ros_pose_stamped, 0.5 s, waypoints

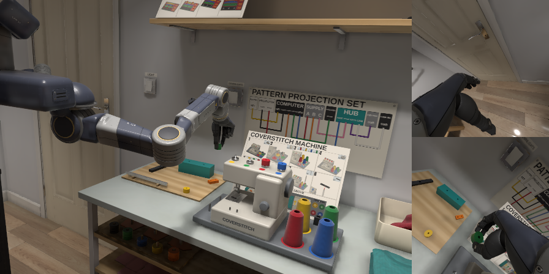R 500 -531 242, 0 0 -100, 100 0 0, 21, tips 15 28 124, 24 64 125, 6 63 125, -10 42 56, -22 41 51. L 488 270 252, 0 0 -100, -86 -50 0, 96, tips 15 12 123, 21 -106 124, 4 -106 125, -13 -107 122, -28 -104 102. Base. Camera -634 -875 579, 91 32 -25, 35 -94 6
right_pose: {position: {x: 0.5001, y: -0.5312, z: 0.2415}, orientation: {x: 0.708, y: 0.707, z: 0.003, w: 0.001}}
right_gripper: {position: 0.0206}
right_thumb: {thumb_x: 0.0152, thumb_y: 0.0278, thumb_z: 0.1240}
right_index: {index_x: 0.0239, index_y: 0.0636, index_z: 0.1254}
right_middle: {middle_x: 0.0057, middle_y: 0.0631, middle_z: 0.1250}
right_ring: {ring_x: -0.0100, ring_y: 0.0424, ring_z: 0.0561}
right_little: {little_x: -0.0217, little_y: 0.0414, little_z: 0.0508}
left_pose: {position: {x: 0.4882, y: 0.2698, z: 0.2515}, orientation: {x: -0.867, y: 0.499, z: 0.000, w: 0.000}}
left_gripper: {position: 0.0960}
left_thumb: {thumb_x: 0.0151, thumb_y: 0.0120, thumb_z: 0.1231}
left_index: {index_x: 0.0211, index_y: -0.1057, index_z: 0.1242}
left_middle: {middle_x: 0.0040, middle_y: -0.1062, middle_z: 0.1253}
left_ring: {ring_x: -0.0126, ring_y: -0.1069, ring_z: 0.1215}
left_little: {little_x: -0.0282, little_y: -0.1044, little_z: 0.1022}
base: {forward: 0.0000, left: 0.0000, turn_left: 0.000}

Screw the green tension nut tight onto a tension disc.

right_pose: {position: {x: 0.4298, y: -0.6321, z: 0.2733}, orientation: {x: 0.708, y: 0.706, z: 0.001, w: 0.000}}
right_gripper: {position: 0.0061}
right_thumb: {thumb_x: 0.0152, thumb_y: 0.0448, thumb_z: 0.1190}
right_index: {index_x: 0.0229, index_y: 0.0565, index_z: 0.1235}
right_middle: {middle_x: 0.0055, middle_y: 0.0552, middle_z: 0.1222}
right_ring: {ring_x: -0.0100, ring_y: 0.0434, ring_z: 0.0561}
right_little: {little_x: -0.0212, little_y: 0.0414, little_z: 0.0507}
left_pose: {position: {x: 0.4882, y: 0.2699, z: 0.2513}, orientation: {x: -0.867, y: 0.499, z: -0.001, w: -0.001}}
